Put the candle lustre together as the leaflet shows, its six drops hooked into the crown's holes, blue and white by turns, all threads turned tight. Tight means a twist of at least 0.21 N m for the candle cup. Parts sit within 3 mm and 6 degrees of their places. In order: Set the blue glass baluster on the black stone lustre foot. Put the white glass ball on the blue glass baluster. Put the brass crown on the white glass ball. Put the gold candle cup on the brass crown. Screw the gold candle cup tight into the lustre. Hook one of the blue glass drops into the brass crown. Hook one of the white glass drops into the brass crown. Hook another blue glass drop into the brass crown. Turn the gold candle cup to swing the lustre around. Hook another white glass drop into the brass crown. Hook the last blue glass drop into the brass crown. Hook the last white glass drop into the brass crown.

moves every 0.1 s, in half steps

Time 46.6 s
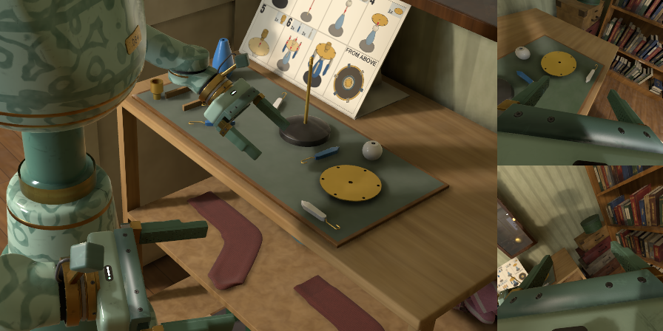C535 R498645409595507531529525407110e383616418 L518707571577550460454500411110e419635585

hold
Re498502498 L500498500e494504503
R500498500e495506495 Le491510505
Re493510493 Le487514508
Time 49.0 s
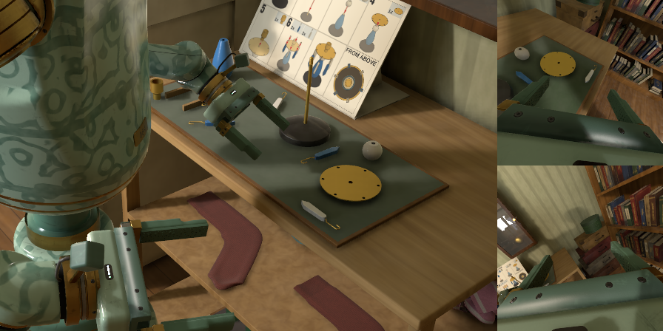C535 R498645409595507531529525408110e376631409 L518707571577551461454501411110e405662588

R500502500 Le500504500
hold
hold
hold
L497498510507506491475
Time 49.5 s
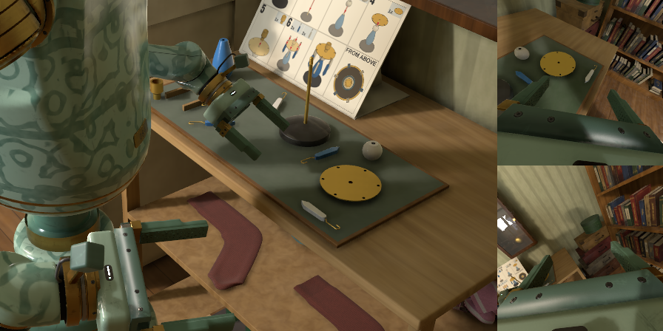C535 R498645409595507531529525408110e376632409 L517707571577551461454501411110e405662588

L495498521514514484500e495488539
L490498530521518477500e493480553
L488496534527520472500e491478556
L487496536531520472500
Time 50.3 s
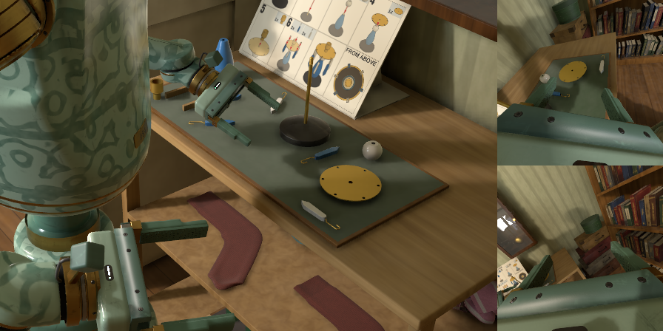C535 R498645409595507531529525408110e376632409 L513706585582538457443553437085e402656600

L483496557557524460500
L483498559563524459500
L484498561567524461500
L483500559570524467500e507510479
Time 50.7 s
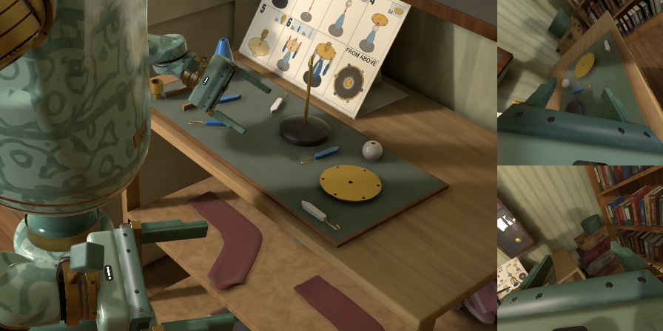C535 R498645409595507531529525408110e376632409 L509705597584533458455587478085e402658595

L483502559573522470500
L483504559573522474500
L485504558574522478500
L485504556574522482500
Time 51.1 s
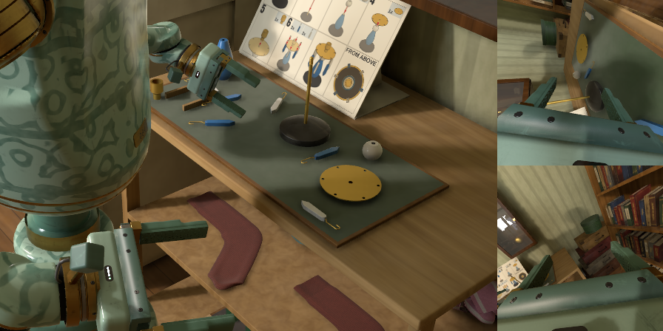C535 R498645409595507531529525408110e376632409 L506706609585538463474591533085e403659593

L487504554575522486500
L487506554575522490500
L487508554578522496500e503506494
L489508552577524500500e503504496
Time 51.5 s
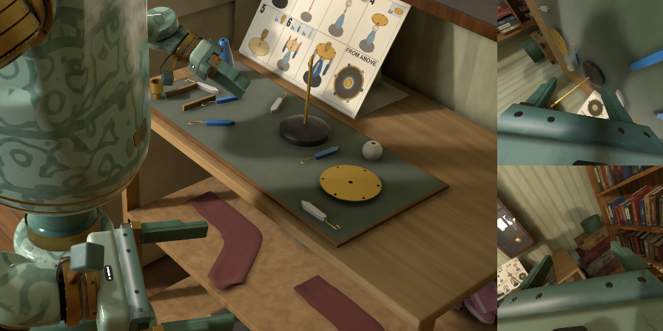C535 R498645409595507531529525408110e376632409 L502707621582550473490560579085e403660592

L488508550575524504500e502502498
L488510548574526510500e500500502
L488510548575526514500e502502502
L490510548573526521500e504502501
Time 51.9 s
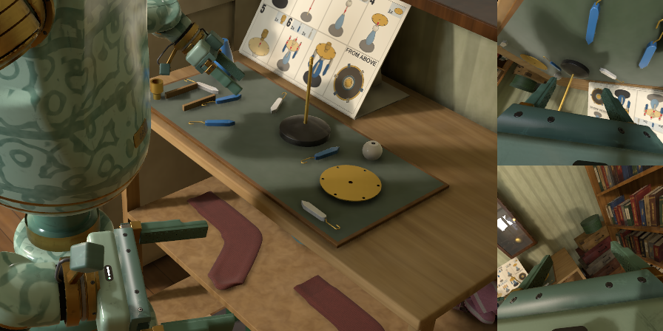C535 R498645409595507531529525408110e376632409 L500709631575565489506510599085e404660593

L488510546572526525500e506504499
L488510544570526527500e508506499
L490510544569526531500e512510498
L490508544565528536500e516512502
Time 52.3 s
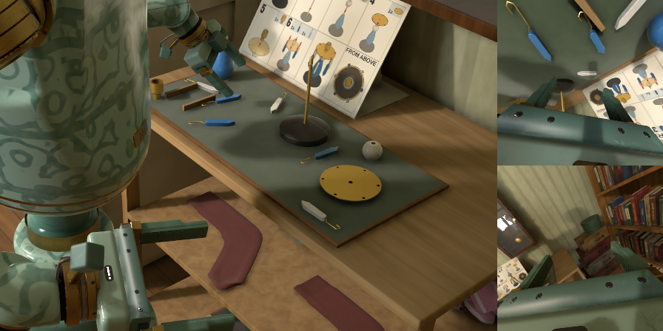C535 R498645409595507531529525408110e376632409 L497712641561579513528464589085e405661593

L490508544564528540500
L488508544562528542500
L488506546560528545500
L488508546557528549500
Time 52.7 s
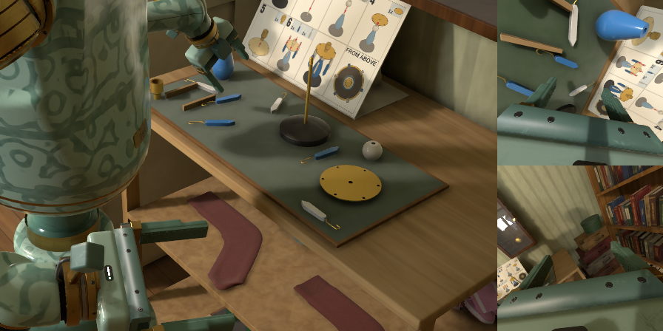C535 R498645409595507531529525408110e376632409 L495713650542582539559443557085e409663595

L488508546553528552500
L488506546551528554500
L488506548550526558500
L488506548546524559500
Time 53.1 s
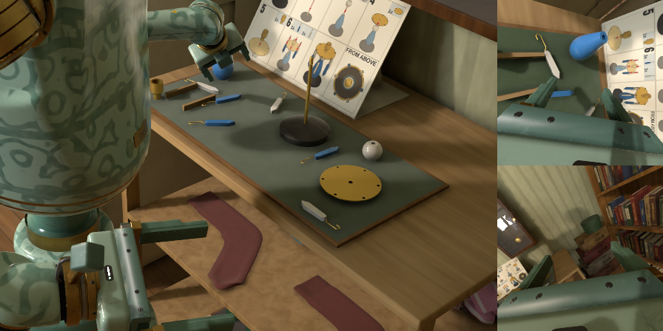C535 R498645409595507531529525408110e376632409 L492714660520576562588458522085e414664601

L488508548542522559500e532506530
L490508546535518552500e532504526
L491508539528514543500
L494508533518508530500
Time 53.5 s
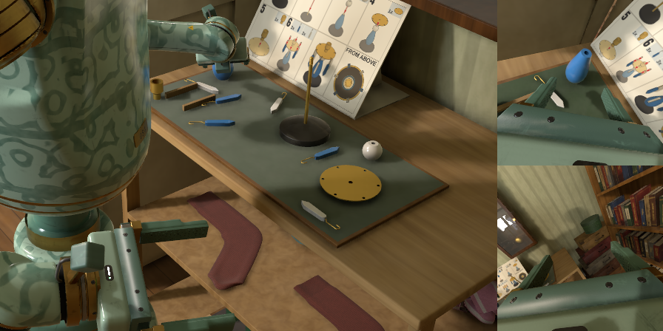C535 R498645409595507531529525408110e376632409 L490716670504562579600491502085e420665607

L495508525511504519500
L498506514505502507500
hold
L498502500500500500500
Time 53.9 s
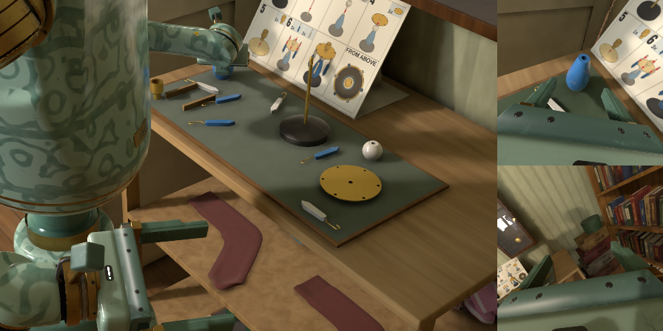C535 R498645409595507531529525408110e376632409 L490717673501558582600499499085e423665610

hold
L500500500
hold
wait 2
L498510512
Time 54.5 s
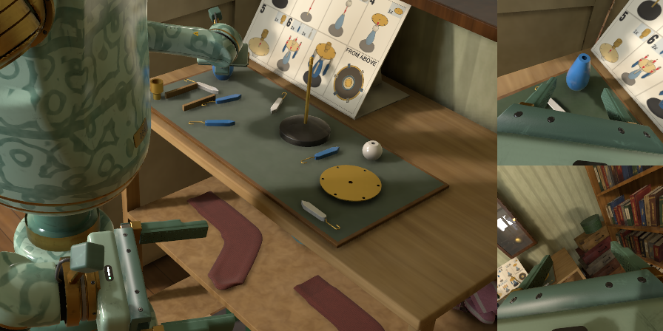C535 R498645409595507531529525408110e376632409 L490717673501558581600499499085e423665610

L495522527
L497532541
L498536547
L500534544
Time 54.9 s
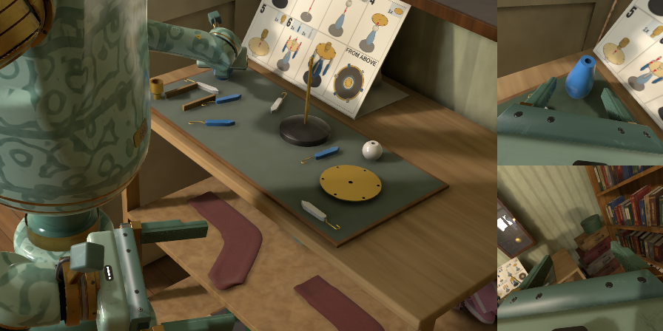C535 R498645409595507531529525408110e376632409 L489723681501558582600499499085e426664614

L499528538
L500520530
L499512520
L499506510
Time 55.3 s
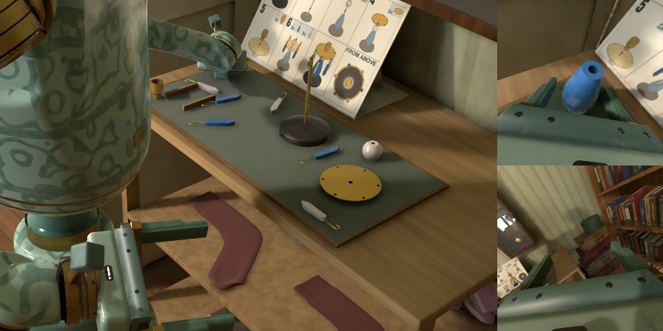C535 R498645409595507531529525408110e376632409 L489728687501558582600499499085e430663618

hold
hold
L500498500500500500460
L500500500500500500460
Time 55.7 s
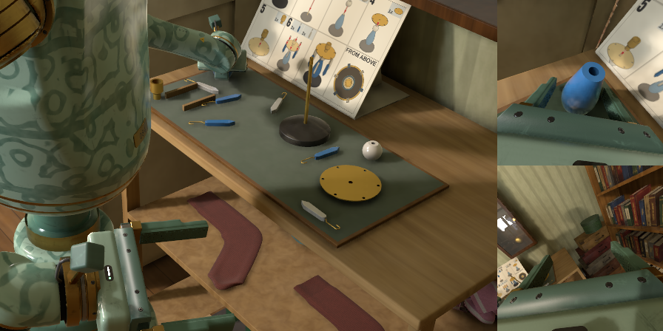C535 R498645409595507531529525408110e376632409 L489729688501558581600499499077e430663618

L500500500500500500460
L500500500500500500460
L500500500500500500490
L500500500500500500490
L500500500500500500490
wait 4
L502484498500502502500
L505466495500504502500
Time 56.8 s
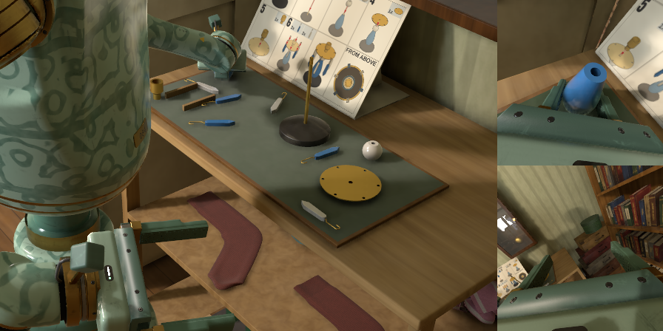C535 R498645409595507531529525408110e376632409 L489728687501558581600500499053e429663618

L513446488499512504500
L519436477497520506500
L532430464496532513500
L544430452496542517500
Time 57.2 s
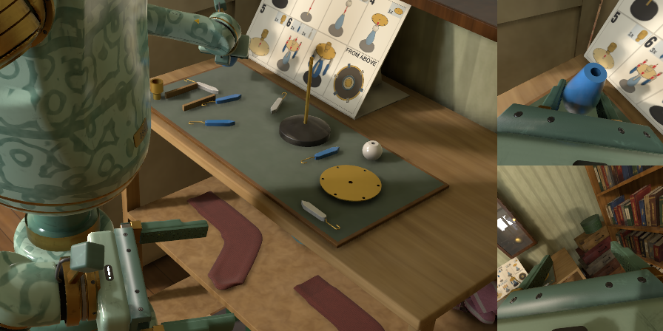C535 R498645409595507531529525408110e376632409 L493715683509560579599505485053e423658621

L556434438496556519500
L563438427501564520500
L568442416506566517500
L569444412510562513500
